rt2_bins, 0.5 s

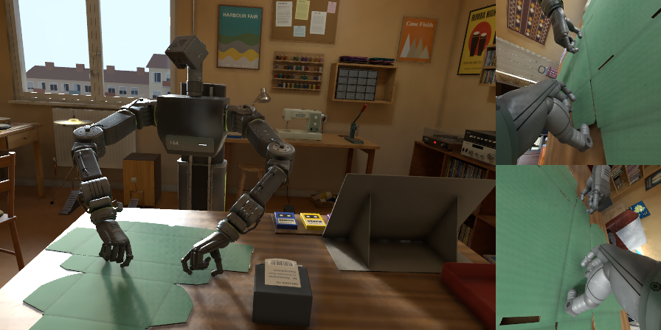R 673 -55 1, 22 -9 -97, 42 91 1, 30, tips 12 10 91, 13 68 91, 5 37 62, -9 33 55, -18 33 50. L 685 180 3, 37 -2 -93, -34 93 -15, 31, tips 12 -9 91, 13 -69 91, 5 -37 62, -8 -34 55, -18 -33 50. Base. Camera 1424 345 494, -96 -8 -25, -10 99 6

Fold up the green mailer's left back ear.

0 128 128 128 128 128 128 155 129 128 128 128 128 128 128 128 128 128 128 128 128 128 128 128 128 137 70 128 128 163 128 127 128 128 128 128 128 128 128 128 128 128 128 128 128 128 128 128
